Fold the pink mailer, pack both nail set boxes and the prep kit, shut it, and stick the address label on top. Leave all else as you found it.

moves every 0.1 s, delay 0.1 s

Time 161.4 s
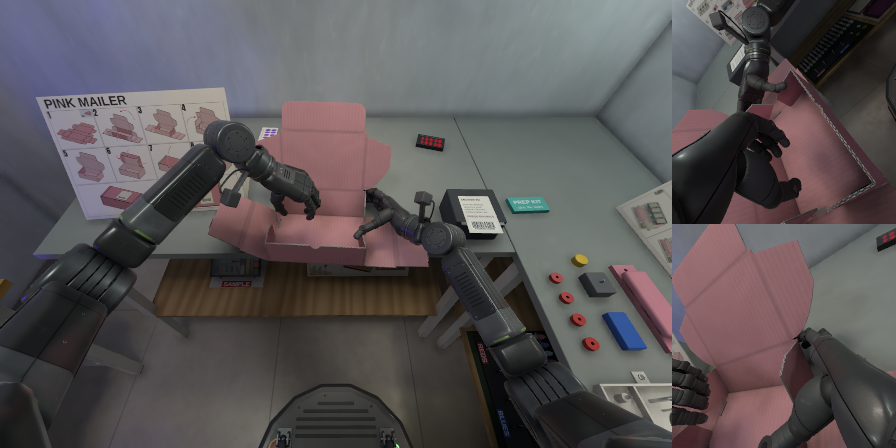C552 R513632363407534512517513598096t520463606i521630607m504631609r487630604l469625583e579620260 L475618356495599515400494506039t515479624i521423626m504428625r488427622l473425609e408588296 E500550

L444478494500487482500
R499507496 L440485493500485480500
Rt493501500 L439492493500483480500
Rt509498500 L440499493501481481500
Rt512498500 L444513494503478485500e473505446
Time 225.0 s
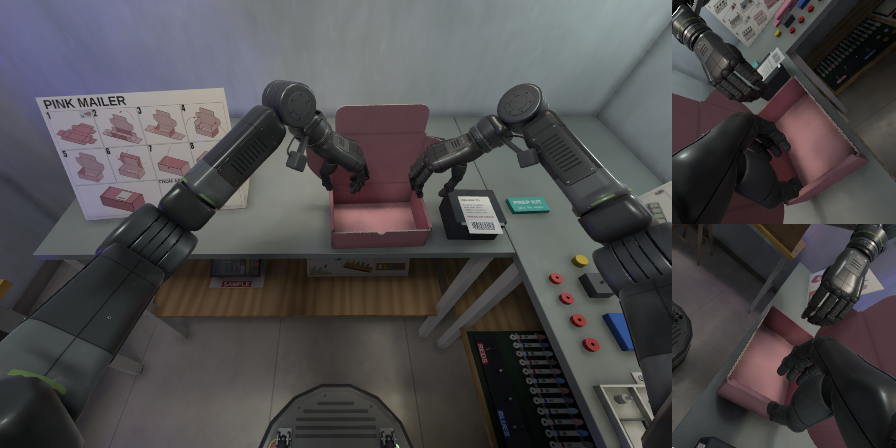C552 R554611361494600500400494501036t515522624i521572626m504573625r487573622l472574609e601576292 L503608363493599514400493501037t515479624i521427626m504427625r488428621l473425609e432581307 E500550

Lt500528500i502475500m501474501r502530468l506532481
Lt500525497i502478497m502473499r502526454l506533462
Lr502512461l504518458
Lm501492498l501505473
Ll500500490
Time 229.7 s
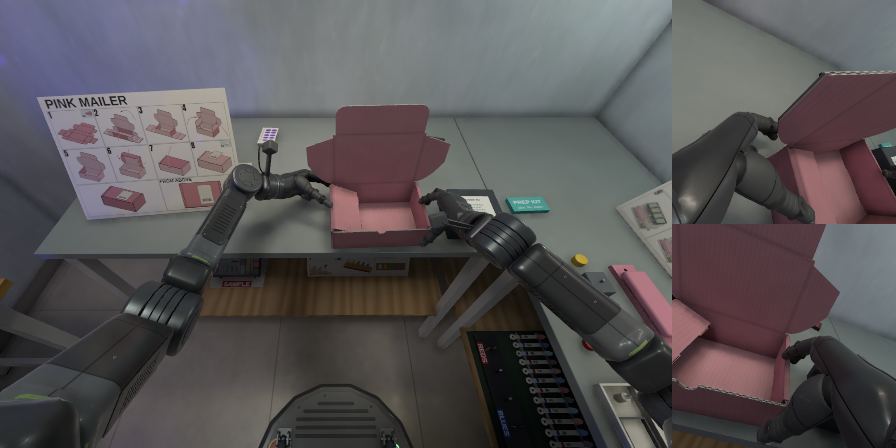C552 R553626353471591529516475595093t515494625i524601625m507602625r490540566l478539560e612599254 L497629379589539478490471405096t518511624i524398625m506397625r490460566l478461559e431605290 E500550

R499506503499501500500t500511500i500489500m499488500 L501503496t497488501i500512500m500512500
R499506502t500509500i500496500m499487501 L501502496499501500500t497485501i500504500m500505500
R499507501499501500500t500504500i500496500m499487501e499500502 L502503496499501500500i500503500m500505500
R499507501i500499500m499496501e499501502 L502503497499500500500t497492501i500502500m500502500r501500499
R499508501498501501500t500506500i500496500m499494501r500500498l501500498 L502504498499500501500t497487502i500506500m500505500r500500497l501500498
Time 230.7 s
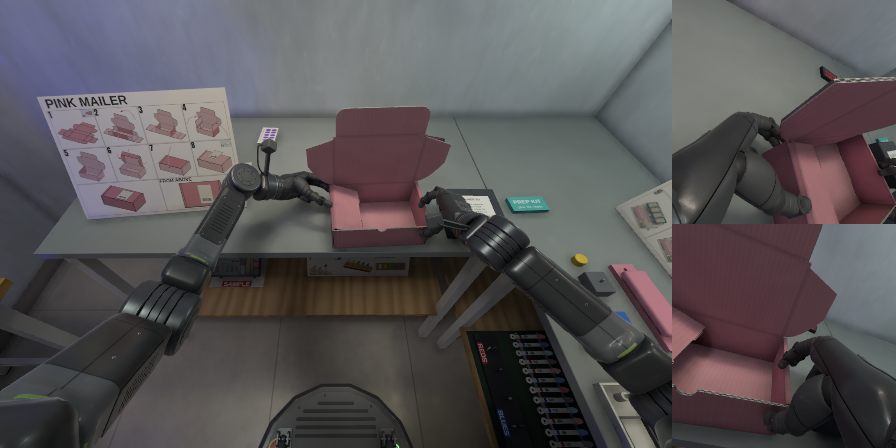C552 R553626355472590534520471594063t514511625i523582626m507597624r490540563l479539557e611601255 L496629377589537474488466407072t518501624i524416626m507412625r490460562l479460556e431605291 E500550

Rt502510499r500500497l500500498 Lt498482500m499507499l500500498
Rt502506500i500501500m499487501l501501498 L503503499r500499497l500500498
Rt502504500i500503501m499488501r500500497l500501498 Lr500499497l500499498
Rt502502500m499489501r499501498 Lt498483500l500499498
Rt501502500i500502500m499490501r499502500 Lt498485501r500499498
R498507499t501501500i500502500r500501501l500500501 Lt497486501i500502500m500505500r500499500
R498508498496499500500t501496500i500506500m499492501r500500502l501499503 L502503500t497492501i500496500m500499500r500500503l501501502
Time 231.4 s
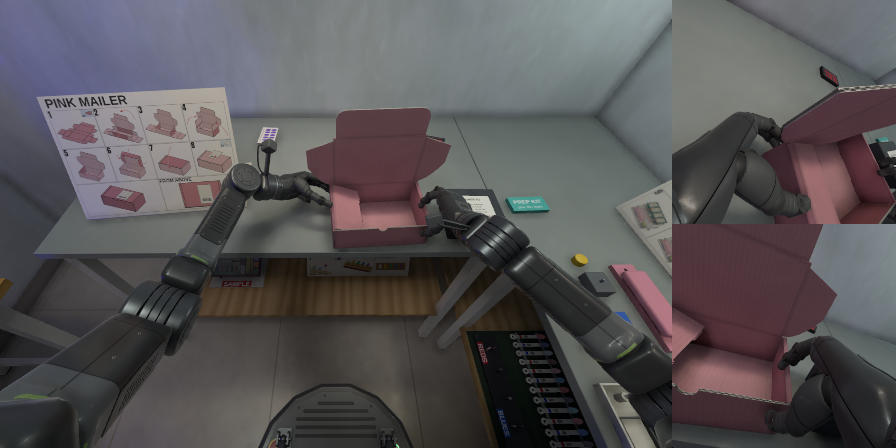C552 R553626355472590534520471594063t514512624i523581626m507598624r490541558l478541553e611601254 L496629377589537474488466407069t518500624i523418626m506414625r490459557l478459552e431605291 E500550

Rt501491500i500509500m499494501r500497504l500499503 L502503501502499501500t497499500i501490500m500493500r499499505l501502506
R499508497495498500500t501490500i500509500m499494501r500499506 L502503502503499501500t497501500i500488500m500491500r500501507l500501505
Rm499492501l500500502 Lt496500500r500501504
Rm499490502r500501503 Lt495497500r500500502l500500502
Rm498488502l500500502 Lr500500502
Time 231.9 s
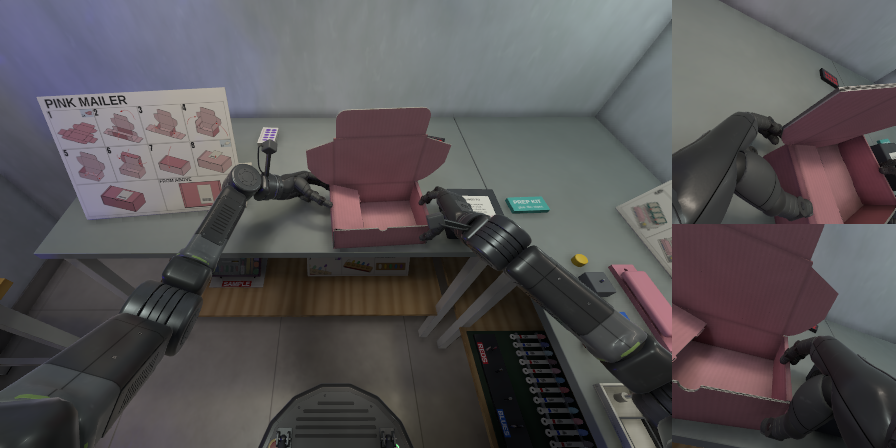C552 R553627354472590533519472594079t515502624i524591626m507600624r490540565l478540557e611601254 L497629378589538476488467406084t518505624i523406626m506405625r490459564l478461557e431605290 E500550

R498508498m498487502r500500501 Lt494495501l500500502
R498508498m498485502l500500502 Lt494494501
Rm498484501 Lt494493501
Rm499483501 Lt494493501
Rm499482501 Lt493492501l501500500
Rm499481501
R498502498t500505500i500496500m499490501 Lt493491501
R497491498495499501500t500511500i500490500m499488500 Lt493491500
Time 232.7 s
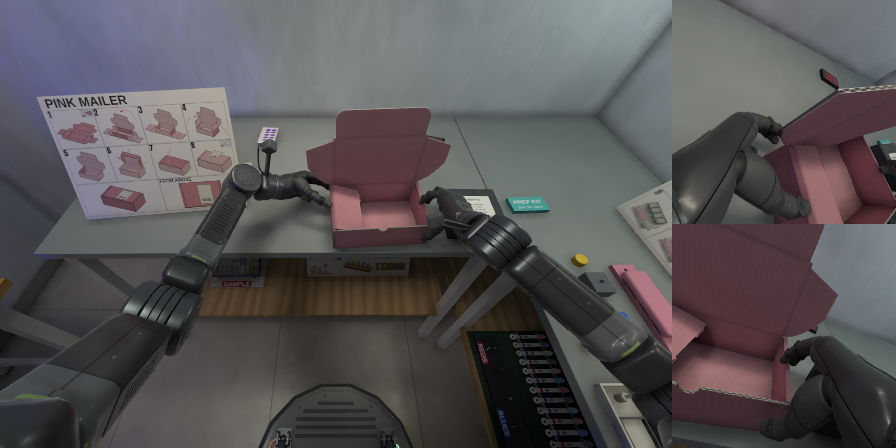C552 R553626355472590533519472594079t515501624i523592626m507599625r490540566l478540559e611601254 L497629378589538476488467406084t516504624i523406626m506405625r490459566l479461559e431605290 E500550

R490481501494498502500t500512500i500489500m500488500 Lt493490500
R480475507494496505500t500511500i500490500m501489500 Lt493490500
R470476510493494507500t500498500i500496500m503488500 Lt494489501
R462480511492493509500i500496500m504489500 Lt496488501
R456486510492492510500m507489500 L508505497502499501500t499487501
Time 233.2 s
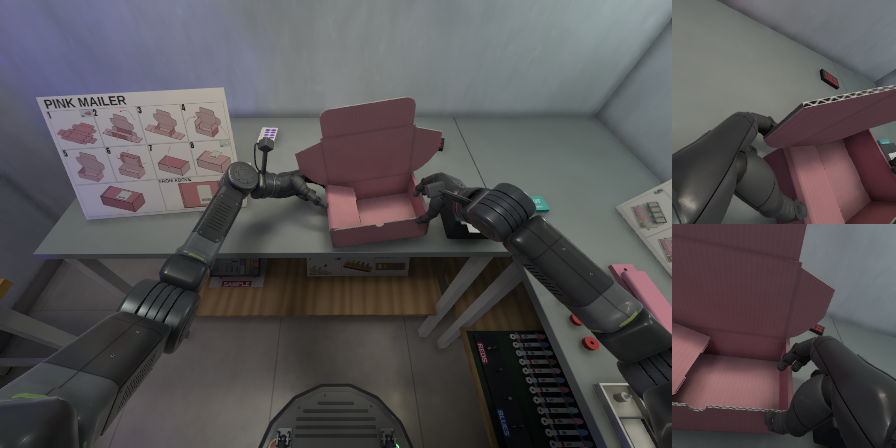C552 R547616358466591524519482597060t514510625i523579626m499593626r490540566l478540559e609598263 L494628378589538475488467406085t510506623i523406626m506405625r490459566l479461559e430605291 E500550

R450494508492490510500m509490500 Lt502485502
R446502504492489510500m513489501 L513508497t506483503
R459504507494493507500m503498500e477502521 Lt505494501
R462505504494494506500m500495500 Lt505505500
R463507503494495506500m500490500 Lt503509499
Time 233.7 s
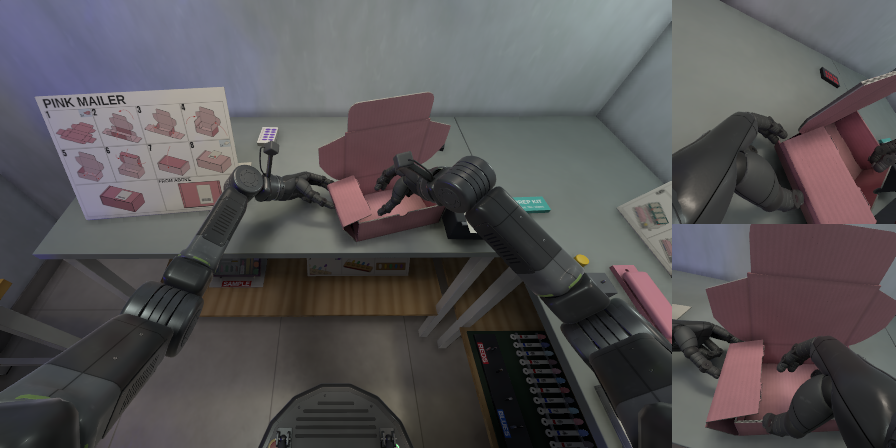C552 R525615361451587507509497600059t515508624i523577626m507587626r490540566l478540559e597600276 L497630377589539476488468406072t512492625i523406626m506405625r490459566l479461559e431605289 E500550

R467512502495496506500t501504500i500498499m500499499
R475520502497497504500t501511499i500495499m500499499r500500498l501500498
R485523501498498503500t500504500i500501500m500497500r499500500l501499500 Lt502502500
R493520500499499503500t500505500i500502500m500496500r500500501
R498516499500500504500t500499500m500499500r500500501l500500501
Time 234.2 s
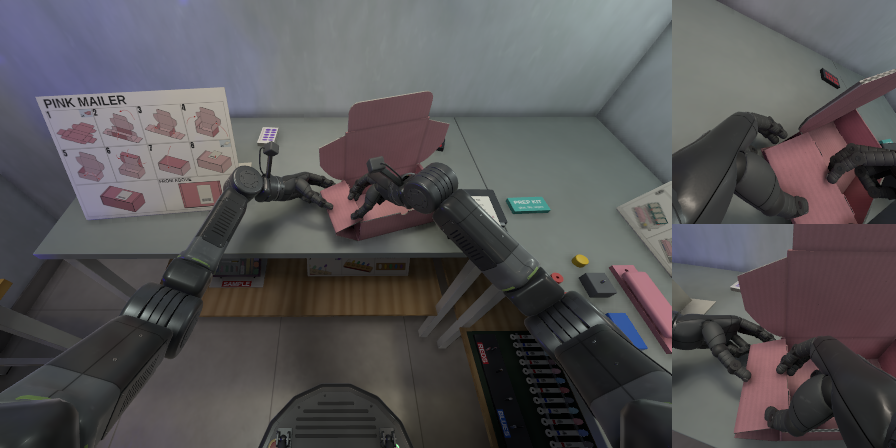C552 R511624363443582499503504600046t515515624i524573625m506579625r490540565l479539559e587603280 L497630377589539477489468406081t515501624i523406626m506405625r490459566l479461559e431606289 E500550

R499520498499501503500t500507500i499501501m500499500r500500499
R498524498498501503500t499512499i499499501m500497500r500500497l500500498
R498529498497500502500t499516498i498498501m500494499l501500497
R497532498496500502500r500500497 L500500502
R495533498495500501500t496507499i497502501r500500497l501501497 Lr500501501
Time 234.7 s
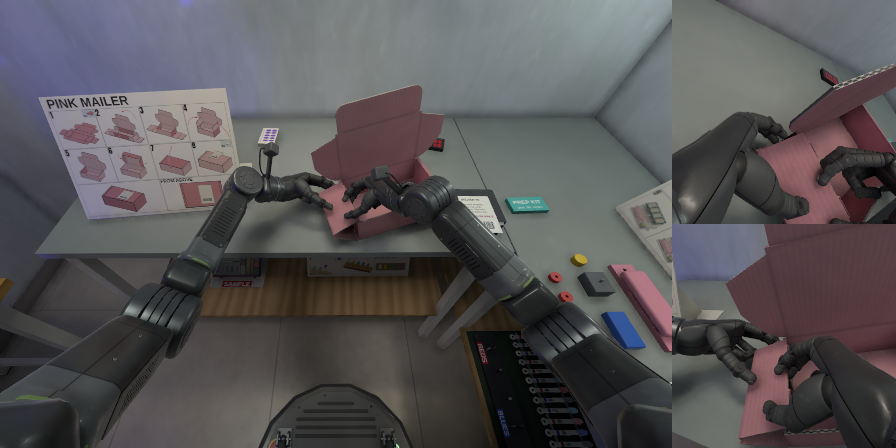C551 R509626365434576501503501600034t521522624i527569624m506574624r490540564l479539557e587607279 L497630378589539477489469406081t515502624i523406626m506405625r490459566l479461559e431606291 E500550

R494533498495501500500t495501500i497504501r500500497
R492528498t495496501i497504501m500503502r500500497l500500498
R489525496495500499500t497496501i498506501r500501498l500501498
R485525496t497496500m500508504l500501499
R486524496t498496500r500501501l500500501
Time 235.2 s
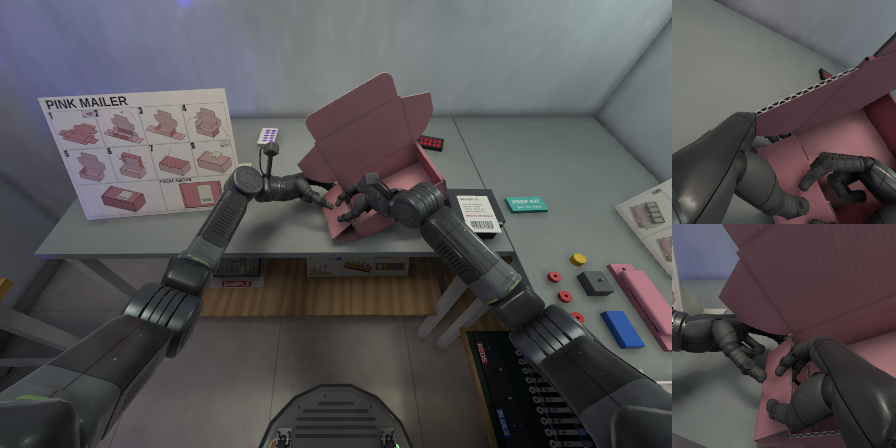C551 R503629365434575501503501600030t516523624i524570625m507567621r490540560l479540554e582609279 L497629378589539477489469406081t515502624i523406626m506405625r490460567l479461559e431606291 E500550

Rt499497500i500503500m499508505r500500507l501499506 Li501500500
Rt500496500i500507500m499512505
Ri499508500m499514506l500499504
Rt500498500i499508500m499515506
R497517497i499508501m498516507
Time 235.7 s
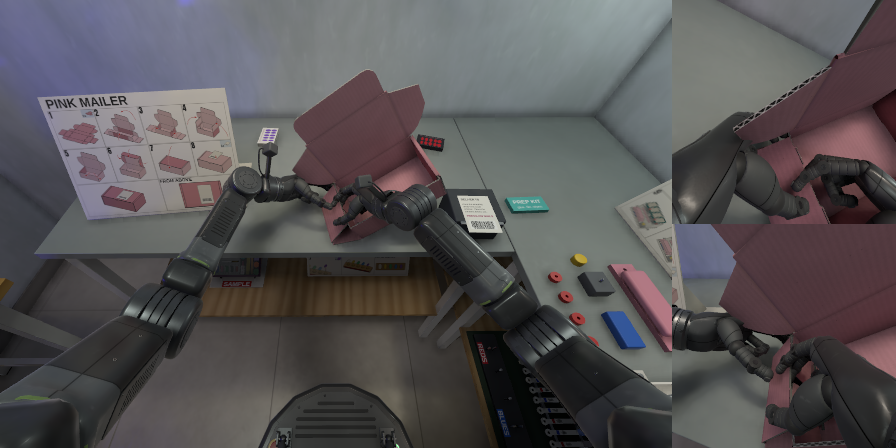C551 R501630364434576501503501600038t515518624i524573625m507568621r490540566l479539559e580609279 L497630378589539477489468406082t515502624i523405626m506405625r490460567l479461559e431606290 E500550

R497513498i499508501m498518507 L500500502
R498510498m498518507 L498501502
R498507498i498505500m498518506 L496501501
R499504499m498519505 L493501501
R499502499m499520504 L490502501
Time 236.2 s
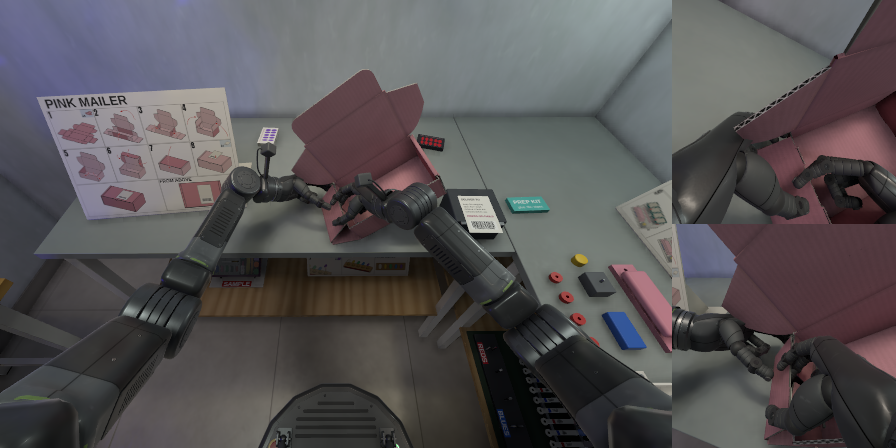C552 R501629363434575500503503600043t515517624i524579626m505572625r490540566l479539560e580609278 L495630377589539477489468406082t515502624i524405626m506405625r490460567l479461559e430606290 E500550

R499500500i499500499 L486502500
R499498500i499498500m500516502 L483501498
R499497500499501501500i499496500m500512501 L480500496
R499496499i499496500m500508500 L478499495m500502500e484499495
R498495498i500496500m501502499 L477496494
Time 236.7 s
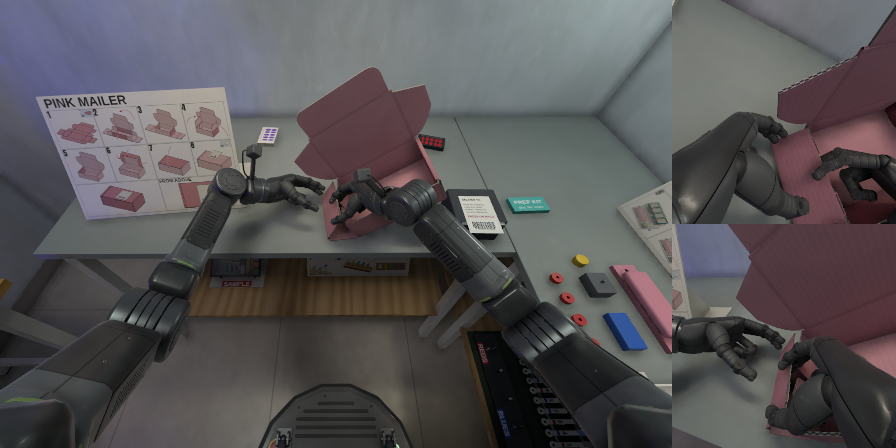C552 R500628363433574498503505600052t515517624i523580626m505588628r490540566l479539560e580609278 L487631376589539477489468406082t515502624i524405626m506404625r490460567l479461559e426606288 E500550

R497494499i500496500m501498499 L477495493
R496494499m501495499 L478494491
R496495499i500498500m501492499 L480493490
R497495499m501491498 L482493491
R498495499i501501500m500492498 L487494492
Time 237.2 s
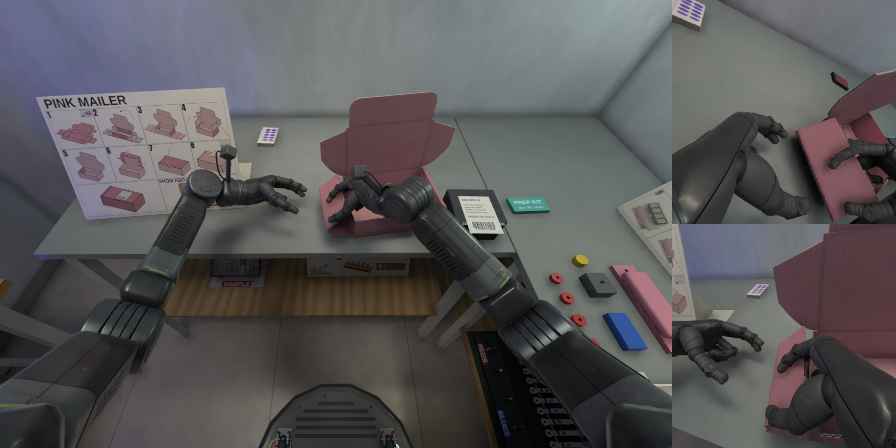C552 R498626362433574498503505600047t515517624i523575625m506583627r490540566l479539560e579609279 L475628373589539477489469406082t515502624i524405626m506405625r490460567l479461559e418607283 E500550

R499496499m500495499 L494495495
hold
Rm500498500
hold
hold
R501499499 L501498499
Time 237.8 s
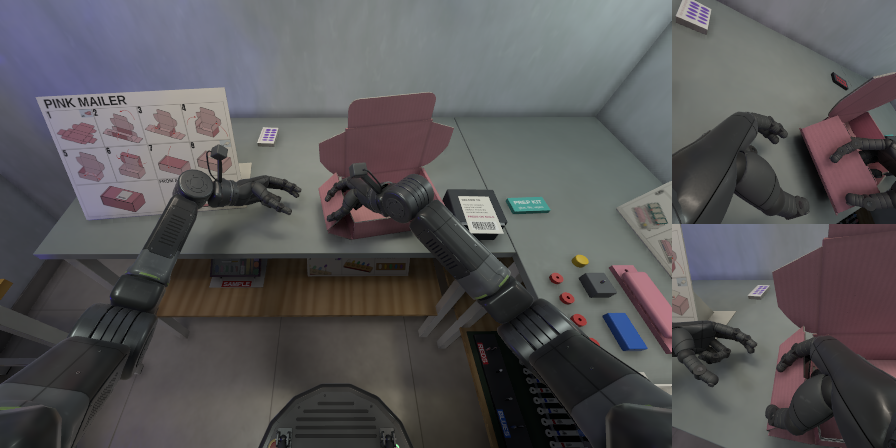C552 R498625362433574498503505600044t515517624i524576625m506576625r490540566l479539560e579608280 L472627371589539477489468406082t515502624i524405626m506405625r490460567l479461559e415607282 E500550

R502500500 L502498498
hold
L501500499
Rm500501500
hold
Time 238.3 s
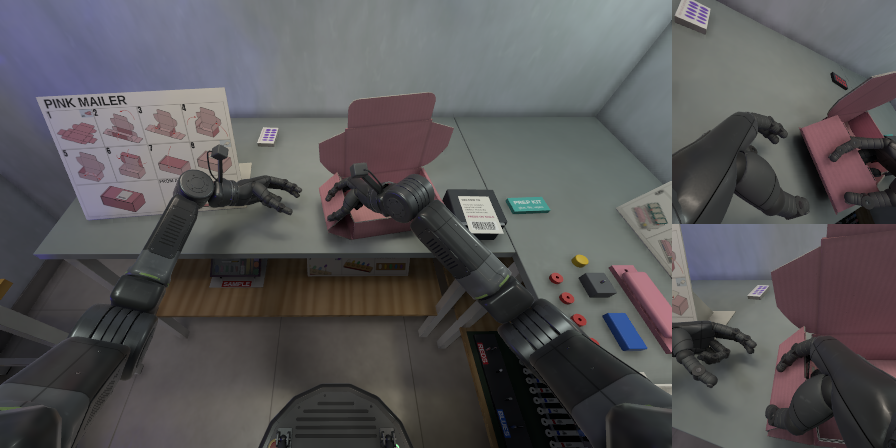C552 R498625363433574498503505600044t515517624i524576625m506576625r490540566l479539560e579608280 L473627371589539477489468406082t515502624i524405626m506405625r490460567l479461559e415607282 E500550

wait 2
R501499499 L502499499
R502499500
L502499499
hold
R501499499
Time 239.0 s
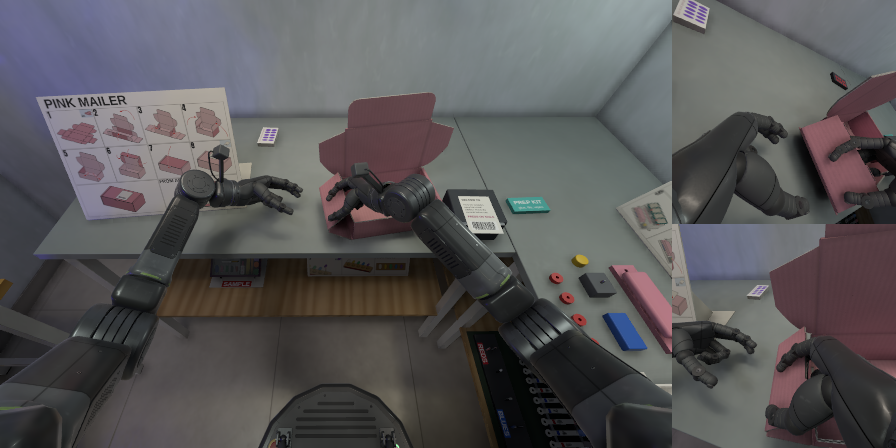C552 R499625363433574498503505600044t515518624i524576625m506577625r490540566l479539560e579608280 L473627371589539477489468406082t515502624i524405626m506405625r490460567l479461559e415607282 E500550

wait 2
Ri499500500 Lt500502500i499497500m500499500r500500502l500500501
Lt500505500i498494500m499495500r499501517l501503510
Lt500509499i497492499m498491500r497481546l500496533
Lt500508499i498493499m498491500r497445552l496466547
Lm499494500r498439535l492437532
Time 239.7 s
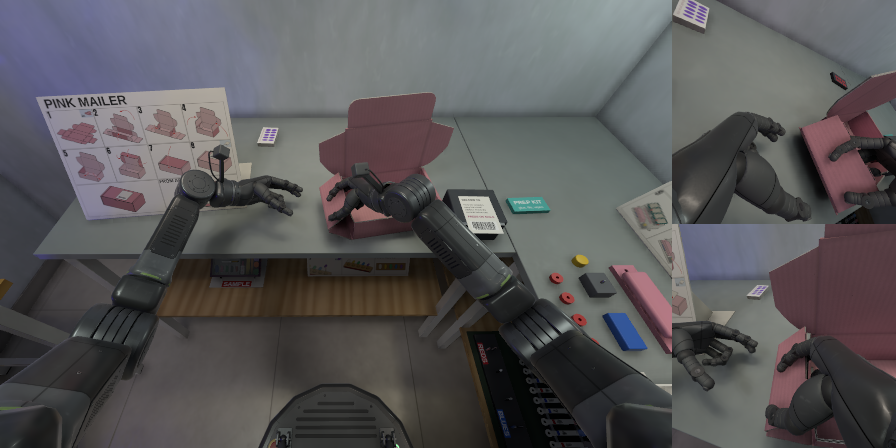C552 R499625363433574498503505600044t515518624i523576625m506577625r490540566l479539560e579608280 L473627371589539477489468406096t515509624i522398625m505398625r489454601l479462583e415607282 E500550

Rm501499500 Lm499497500r500453509l493442509
Li500499500r501479498l497468494
Lr500491498l500489495
R501499499500500502500t500504500i500496500m500496500 L500498499502501500500t500496501i500508501m500505500r500502499l501510504
R503500499499500507500t500507499m500496499r500500499 L500497498506503501500t500491501i500512501m500510500r500510500
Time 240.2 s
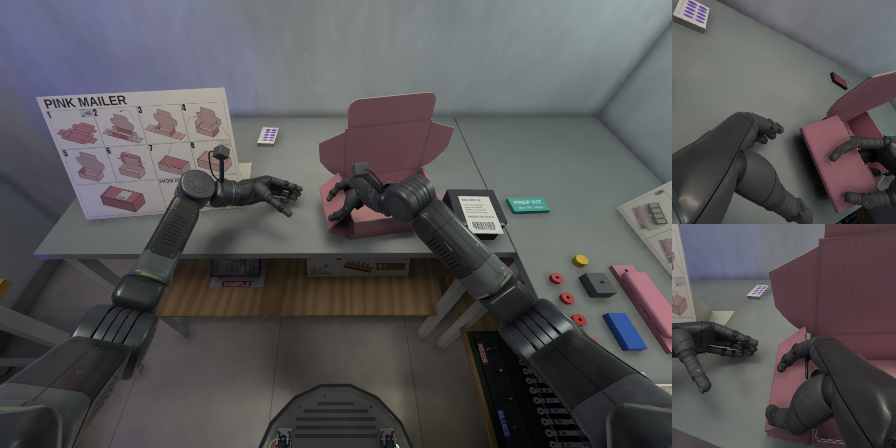C552 R499625363433574498503505600044t515518624i523576625m507576625r490540566l479539560e579608280 L473627371589539477489469406096t515512623i521395624m504394625r488394622l473399604e415607282 E500550

R506500500498500511500t501520496i499490498m499490497r500500497l500501498 L501497496509504501500t500487501i500511500m500512500r500511500l500508504
R507500500498500513500t503531491i499484496m499485495l501500497 L501497496511504501500t500487500i500506499m500512500r500511500l500507502
R506500500498500513500t500495501i500501500m500501501r500500501l500500501 L500497496511504502500t500488500i500507499m500512500r500511500l500506501
R506500500498500513500t498484504i501507502m501507503l500500502 L501496496511504502500t500497500i500502500m500501500r500507500l500502501
R507499500498500511500t497475506i501512503m501511504l500500502 L500496496511504502500t500483500i500511500m500504500r500506500l500501500
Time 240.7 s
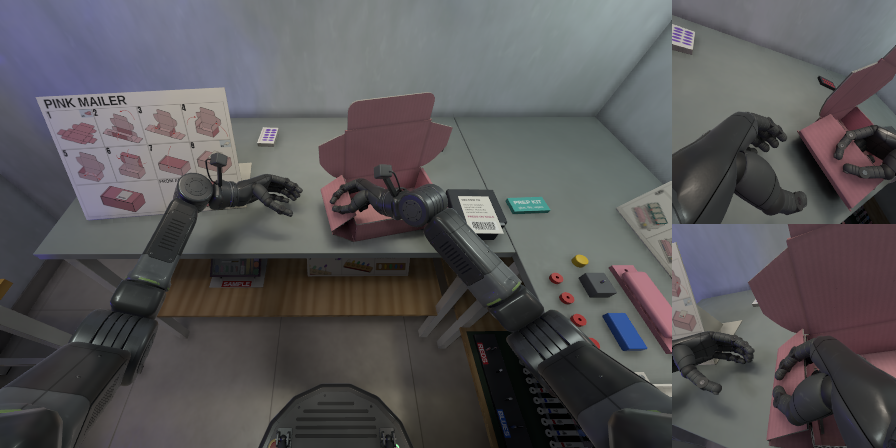C552 R501625363419558496501509600017t517535622i523566624m506567624r490540565l479539559e582610276 L473626370586545478482485403067t515494624i521411625m504412625r488412622l473414609e415608280 E500550

R511494501499500506500t499490501i501507501 L500497495510504501500t500497500i500503500m500504500r500502500
R514491502t500499500i500502500m500504501 L500497496510505501500t500498500i500504500m500505500r500502500
R515490502i500499499m500499499 L501497496511505502500m500503500
R515491501i500497500m500497499 L501496496511504502500
R515490501t500501500 L500496495511504502500
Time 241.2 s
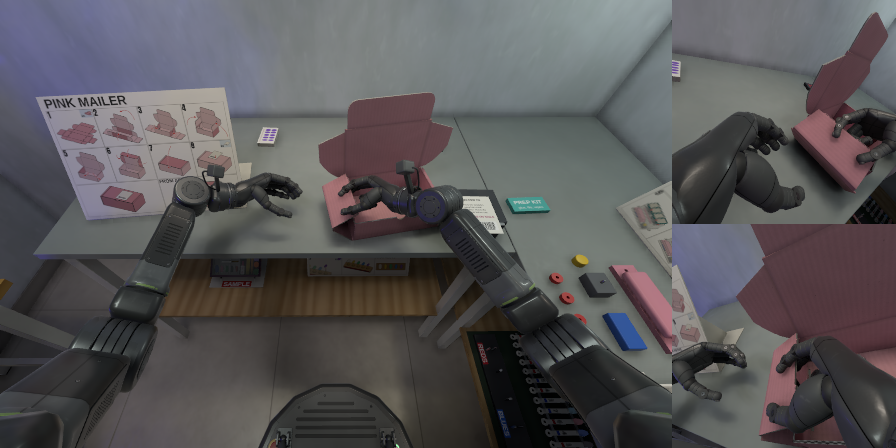C552 R507622364415552495501510599039t515520625i524574625m507575626r490540566l479539560e586609274 L473625368583552480474505403058t515489625i521417626m504416625r488415622l473414609e415610278 E500550

R517489503502497499500 L500497495510504502500
R523488506507489495500 L500497496510504501500
R527489509512482491500 L500497496511504501500
R523493509515477488500 L500497496511505502500
R518496508517474487500t498501500 L500497495510505502500
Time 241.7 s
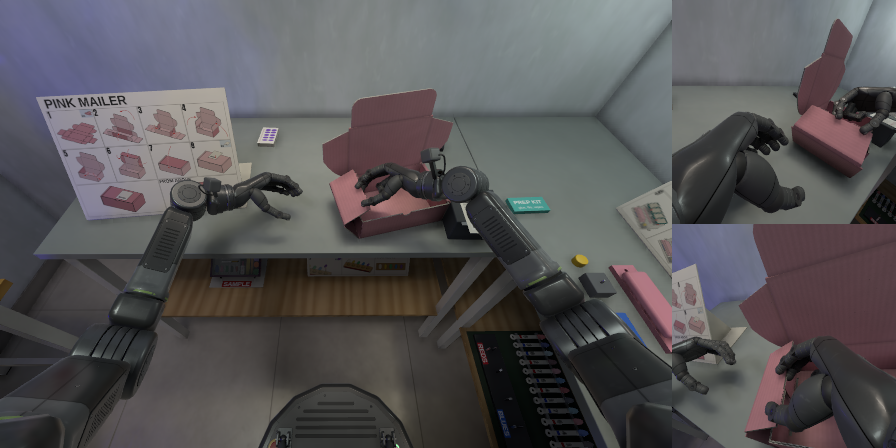C552 R519617367422561487483499598037t517520625i524572626m506572626r490540566l479539560e592603278 L473624366580558485467523408058t515489625i521417626m504416625r488415622l473414609e415611276 E500550

R515498507518473486500t497501500 L500497495510504501500
R514499507518473486500m500500499 L500498495511504501500
R514499507518473486500t496501499 L500497496511504502500
R514499507519473486500m500499499 L500496496510504502500
R514499506519473486500t495501499i499500499 L500497496510505502500
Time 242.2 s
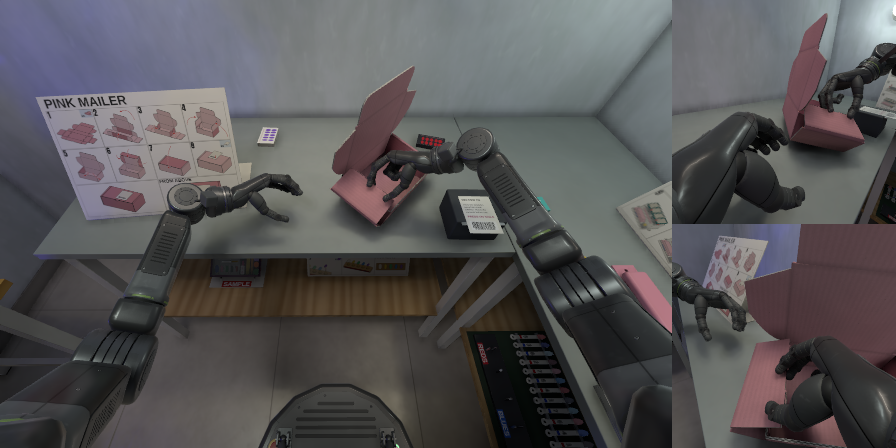C552 R528617371451584477435482574037t517521624i525573626m506574625r490540566l479539560e589593290 L473624365577563491459539418058t515489625i521417626m504416625r488415622l473414609e415612274 E500550

R515500505518473486500 L500497495511505501500
R515499505518473485500t496501500m501498499 L500497495511504501500
R514499505518473486500t497500500m501499499 L500497495510504502500
R514499505518473486500t501504499i499499500m500498499r500500499l500500499 L501497495510505502500
R515501504518473486500t503508499i500496500m500496500r500500497l500500497 L501497496511505501500
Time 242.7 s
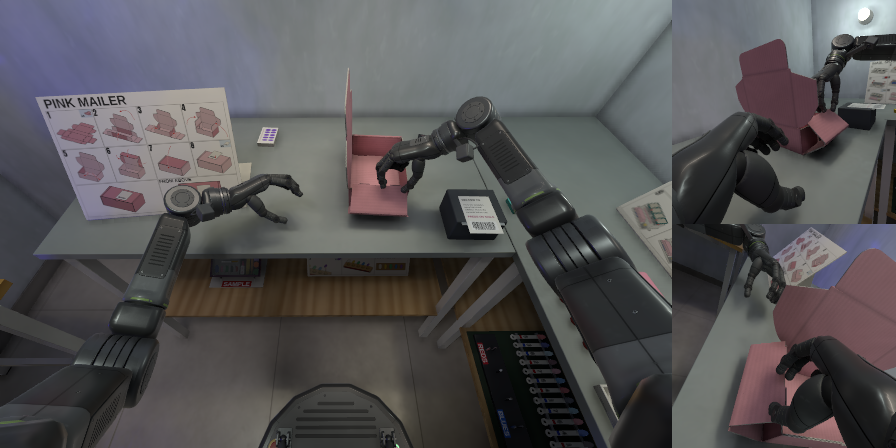C552 R537618374484598491405487527036t513522624i524572625m506573625r490540566l479539560e584581300 L473623363575566497451553430058t515489625i521417626m504416625r488415622l473414609e416613273 E500550

R515501504518473486500t503510498i500495499m500495499l501500497 L500498496511504501500
R514510503515476487500t501496501i500501501m500501501r500500501l500500501 L500497495511504502500
R509531502510484492500i500503501m500503501l500500502 L500497495510504502500
R504545500505492496500m500505502 L500497495510504502500
R501499499499501499500 L500499500499500500500
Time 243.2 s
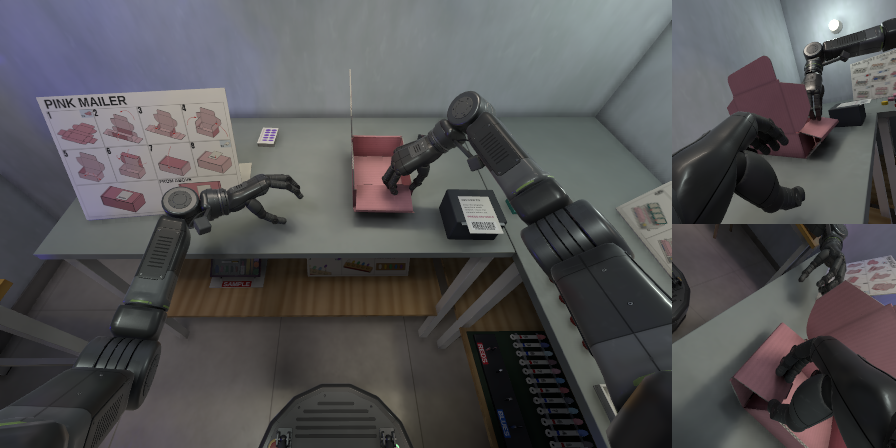C552 R543623378502599515401504486030t515523624i523569624m506566622r490540566l479539559e581577304 L473622361573568505445564446058t515489625i521417626m504416625r488415622l473414609e417614273 E500550

R501502503500500500500i501505502m500510504 L501502505
Rm501507503
Rm500503502
Rt499500500
R501506498499501499500m500504502 L500499498501500500500
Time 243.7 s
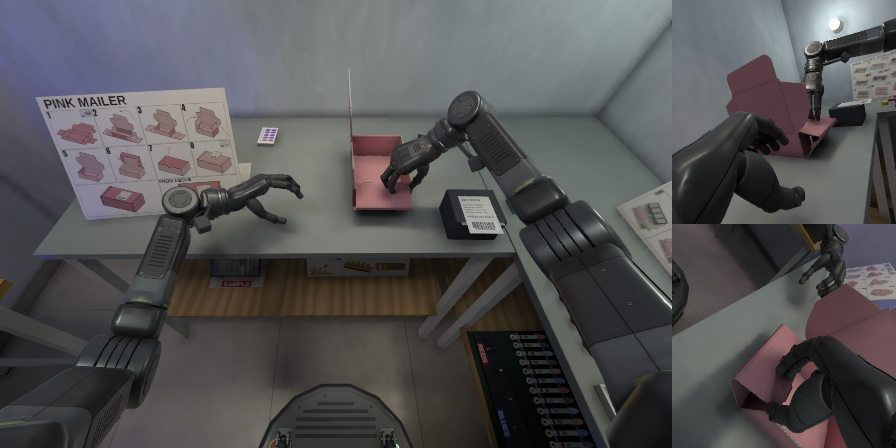C552 R543623378500599517401503484036t516521624i524572625m506571624r490540566l479539559e581577303 L473622361574568504445562444058t515489625i521417626m504416625r488416622l473414609e417614273 E500550

R502528497498501497500 L499498497506502501500
R504555495497502495500 L498497495512505502500
R506568494496502494500m501506503 L498498495514506502500
R501502505500500501500t500503500i500503501m501507504 L502504507494498499500
Rm501508504
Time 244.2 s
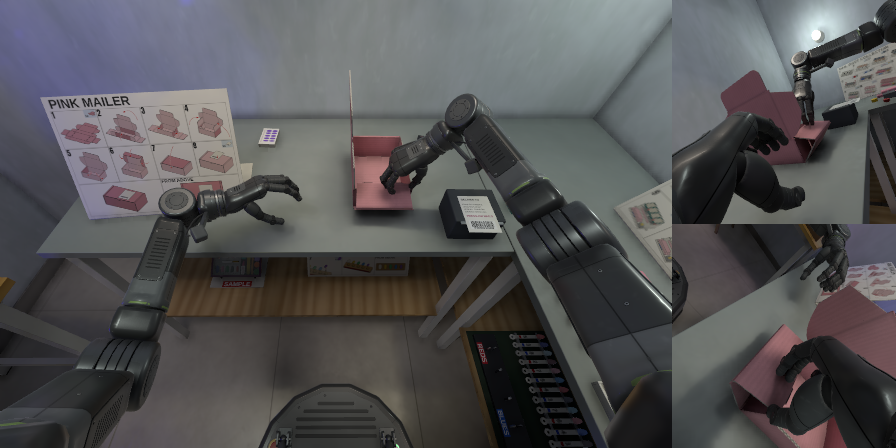C551 R543623380501598518401504485036t514519624i523570624m506569623r490540566l479539559e581578305 L472621361573568509442569457058t515489625i521417626m504416625r488416622l473414609e417614274 E500550

R500503503t501502501i500503501m501508504
Ri501500500
Rt501500500
R500501498t501495500i500503500m501511503 L500499490504502501500
R500495499m501513502 L501500474510506501500
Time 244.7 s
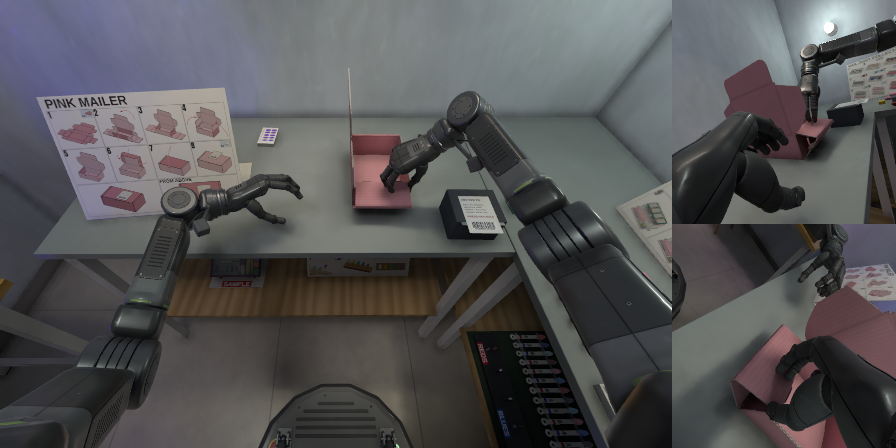C552 R542623380500598519401503484036t515522625i524573625m506572626r490540566l479539559e581578303 L472622361573568506444565449058t515489625i521417626m504416625r488416622l473414609e417614273 E500550

R500490499m501513502 L501501462514510501500
R499485499t500499500m500508500 L501500457516511502500
R499483498m499496499 L501500457517511502500
R500484498m499493498 L501501458516512501500
R500489499m499493498 L501501468512510501500
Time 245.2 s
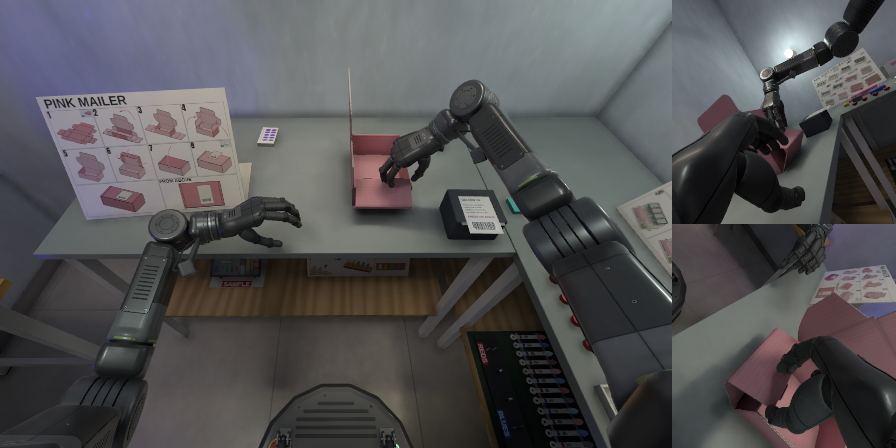C552 R542617379501598518401504485047t515517625i524576626m507582627r490540566l479539559e581576303 L472622341573568512435573479058t515489625i521417626m504416625r488416622l473414609e414619259 E500550

R500494500 L501500484506505501500
hold
hold
hold
B504500500
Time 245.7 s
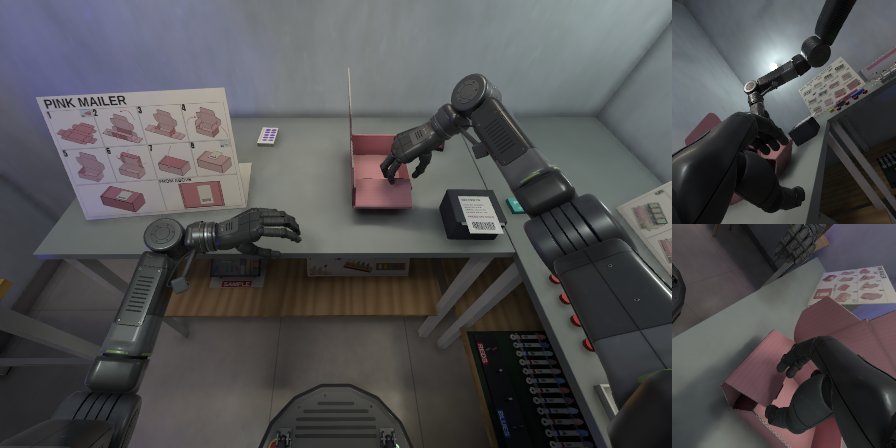C552 R542615379501598518401503485044t515517625i524576626m506577625r490540566l479539559e581575304 L472623335573567512434574489058t515489625i521417626m504416625r488416622l473414609e412620254 E500550

B515500500
B529500500
R500502504499500500500 B540500500
B546500500
B544500500
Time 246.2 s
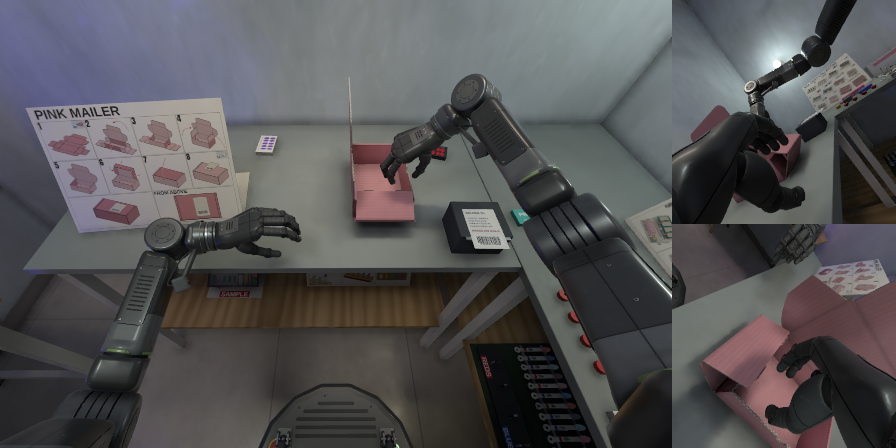C552 R542615380501598518401503485044t515517625i524576626m506577625r490540566l479539559e581575302 L472623335573567512434574489058t515489625i521417626m504416625r488416622l473414609e412620253 E500550

B537500500
B524500499
R500496494
hold
hold
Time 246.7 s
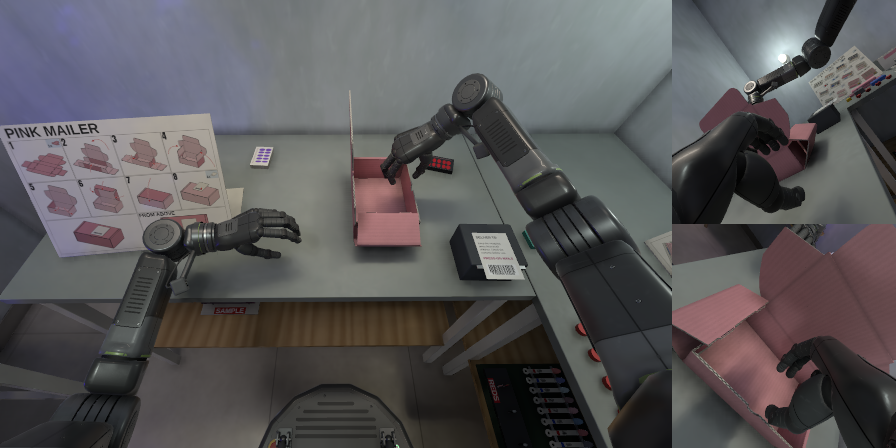C552 R542615378501598518401503485044t515517625i524576626m506577625r490540566l479539559e582575302 L473623333573567512434574489058t515489625i521417626m504416625r488416622l473414609e412620252 E500550

hold
hold
hold
hold
hold
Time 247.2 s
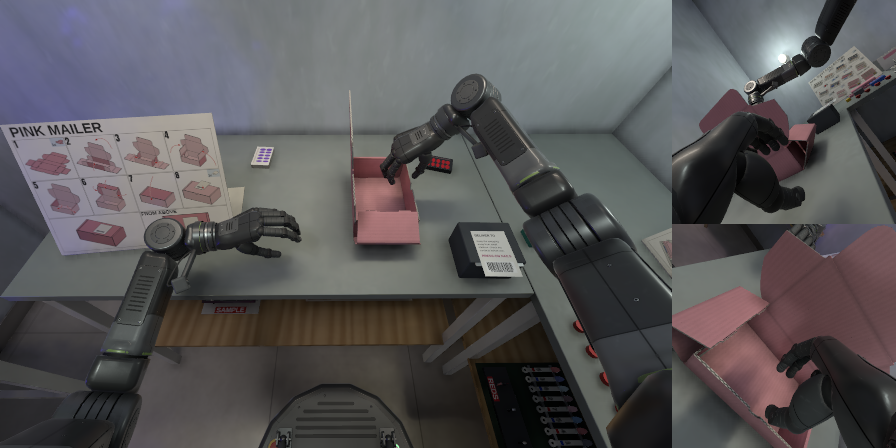C552 R542615379501598518401503485044t515517625i524576626m506577625r490540566l479539559e581575303 L472623335573567512434574489058t515489625i521417626m504416625r488416622l473414609e412620254 E500550

hold
hold
R502500499499501500500t500501500i500499500
R509505499493507502500t500505500i500494500m500494500
R517510499487513504500m500490500
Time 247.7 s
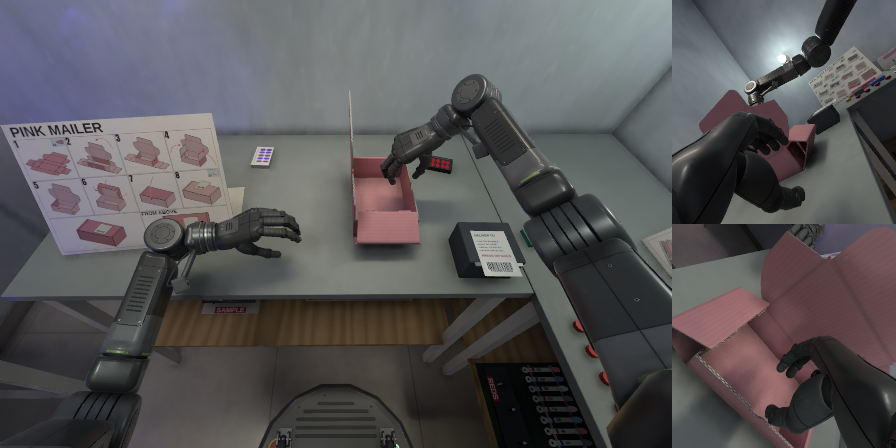C552 R543615379501599516401503486043t515518625i524576626m506577625r490540566l479539559e581575304 L472623335573567512434574489058t515489625i521417626m504416625r488416622l473414609e412620254 E500550

R517514499487512504500t500505500i500494500m500495500
R511516499492507503500t500505500i500495500m500495500
R504518499496503501500t500505500
R501518499499501500500t500504499i500497499
R500517499t501513497i499493498m500493498r500500498l500500498
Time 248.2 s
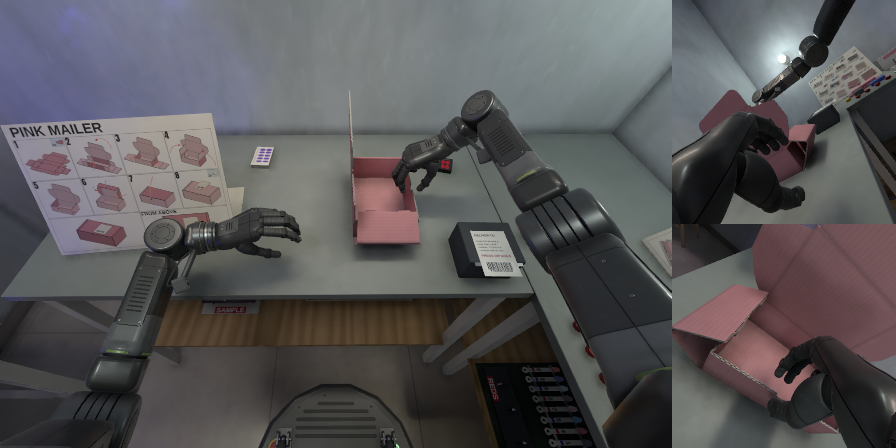C552 R548624378496600500400496501026t515526625i524567626m506567625r490540566l479539559e578574305 L472623335573567512434574489058t515489625i521417626m504416625r488416622l473414609e412620254 E500550

R500516499t499501500i500499500m500499500r499500500l501500500
R500510499i500502501r500500501l500500501
hold
hold
Rt500499500
Rt500503500i500496500m500498500
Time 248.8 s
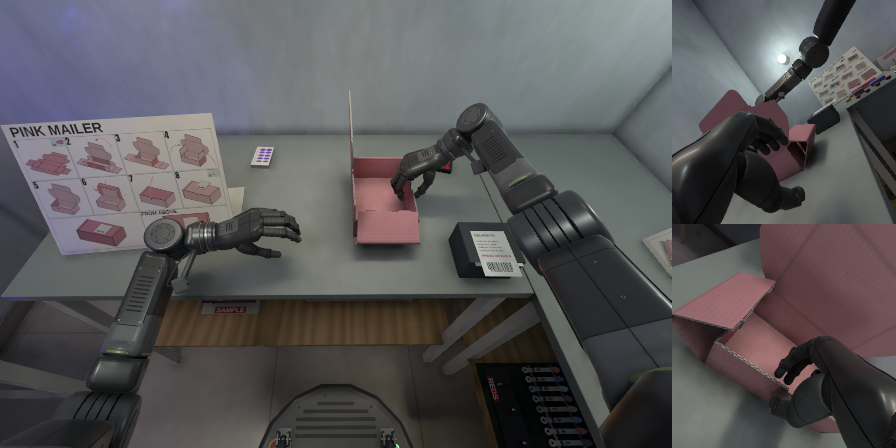C552 R549630378496600500400496501023t515528625i523566626m506566625r490540566l478539560e576575306 L472623335573567512434574489058t515489625i521417626m504416625r488416622l473414609e412620254 E500550

Rt500506500i500494500m500495500
Ri500494500
Rt500505500i500494500m500495500
Rt500505500i500494500m500495500
Rt500505500i500494500m500495500
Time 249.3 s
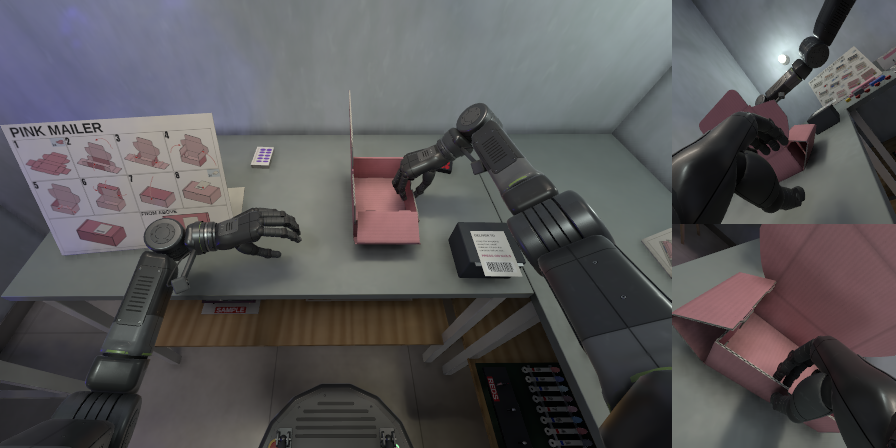C552 R549630378497600500400497501010t515534625i524559626m506560625r490540566l478539560e576575306 L472623335573567512434574489058t515489625i521417626m504416625r488416622l473414609e412620254 E500550

Rt500505500i500493500m500495500
Rt500501500m500495500
Rt500499500i500496499m500495500
Rt501507498i499495498m500498499r500500499
Rt502519493i498491496m500495496r500500497l501500498
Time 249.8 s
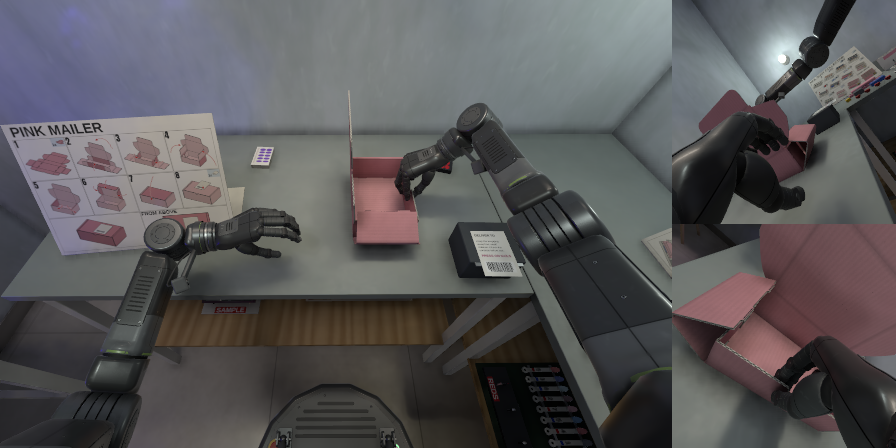C552 R549630378497600500400497501001t515536625i524552626m506552626r490540566l478539560e576575306 L473623335573567512434574489058t515489625i521417626m504416625r488416622l473414609e412620254 E500550

Rt503529488i497488495m499491494
Rt503529487i496486494m499489494r500500497l501500497
Ri495485494r500500497l501500497
Ri495485493m500489494
Rr500500497l500500498
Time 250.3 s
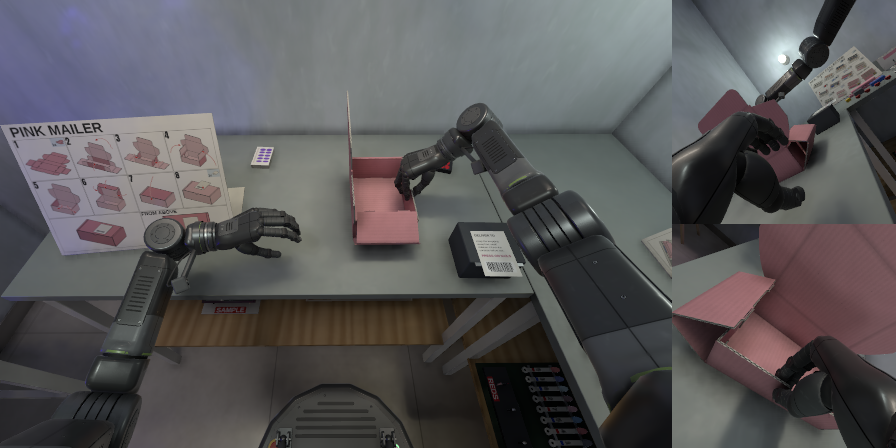C552 R549630378496600500400496501000t514540624i523552626m505553625r491540562l479539556e576575306 L472623335573567512434574489058t515489625i521417626m504416625r488416622l473414609e412620254 E500550

R500498499t504527487r499500497l500500498
hold
Rr500501497l500501498
hold
hold
